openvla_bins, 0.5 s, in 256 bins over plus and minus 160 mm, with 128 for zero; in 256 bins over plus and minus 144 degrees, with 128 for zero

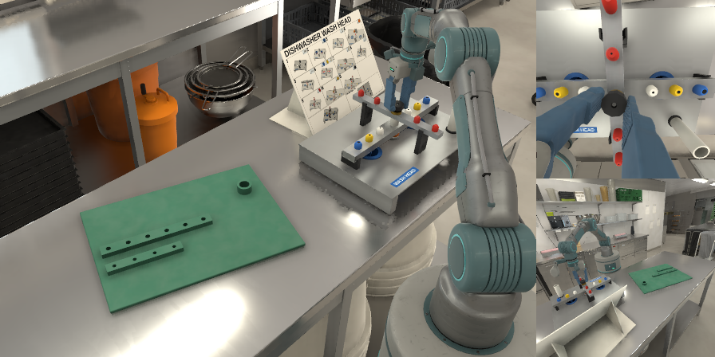R 389 -218 1606, -1 77 64, 90 -28 35, 34. Base. Camera 1041, 1 -77 -64

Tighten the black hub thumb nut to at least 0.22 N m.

128 128 128 128 129 129 137 128 128 128
